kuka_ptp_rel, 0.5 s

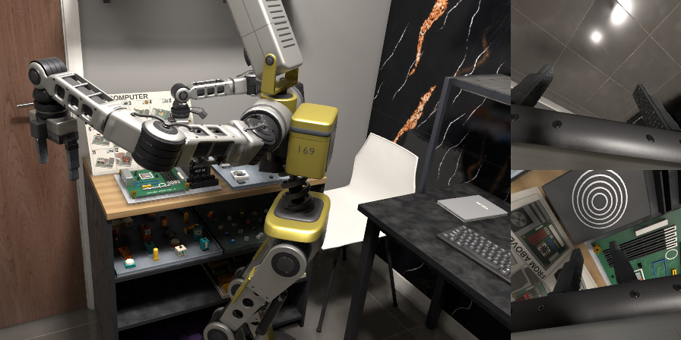R joints 78 56 -86 97 83 -85 8, 461 -284 109, 1 0 -100, -54 84 0, 37. L joints 122 68 -102 81 -81 109 -98, 432 444 332, 0 0 -100, -92 38 0, 110. Torso joints 407. Base. Camera -227 1270 798, 22 -88 -41, -96 -27 7

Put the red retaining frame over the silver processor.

R: PTP_REL {A1 -2.42, A2 16.72, A3 2.45, A4 2.03, A5 2.00, A6 1.03, A7 -6.82}
R: GRIP(51.1)
